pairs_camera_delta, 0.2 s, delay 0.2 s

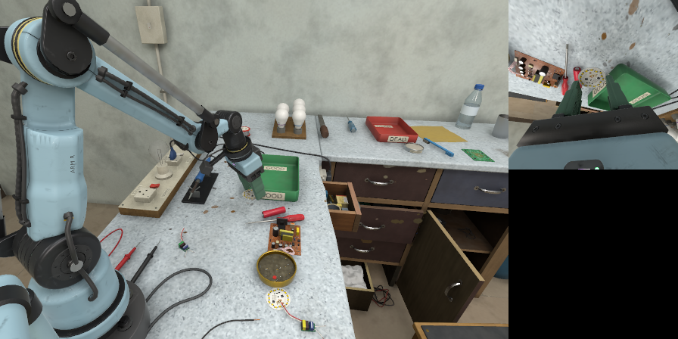R -1 51 720, 26 72 64, -57 -42 71, 46. Camera 490, 0 -86 -51

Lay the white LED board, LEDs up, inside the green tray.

position x=+38 y=-40 z=+78 rotation rx=+0.6 ry=+0.4 rz=-0.6 grip=-2
